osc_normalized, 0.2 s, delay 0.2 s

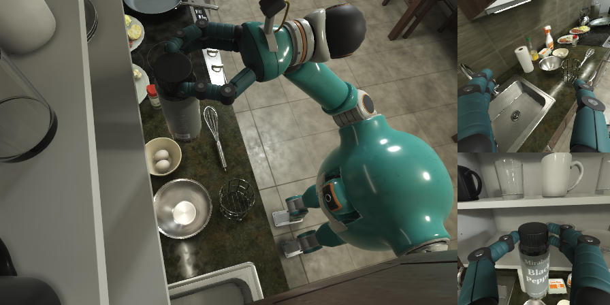R 552 -137 714, 100 8 -1, 8 -100 0, 44, tips 0 -30 145, 12 29 146, -12 31 146. L 342 266 392, 73 -60 -32, -68 -66 -31, 126, tips 0 75 145, 12 -74 147, -12 -74 147. Camera 569 113 1011, -14 -37 -92, -97 25 4

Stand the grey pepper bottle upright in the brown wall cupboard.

[0.125, 0.003, -0.010, 0.000, 0.000, 0.000, 0.54, 0.000, 0.000, 0.000, 0.000, 0.000, 0.000, 0.000, 0.000, 0.000, 0.000, 0.000, 0.000, 0.000, 0.000, 0.000, -1.00, 0.000, 0.000, 0.000, 0.000, 0.000, 0.000, 0.000, 0.000, 0.000]
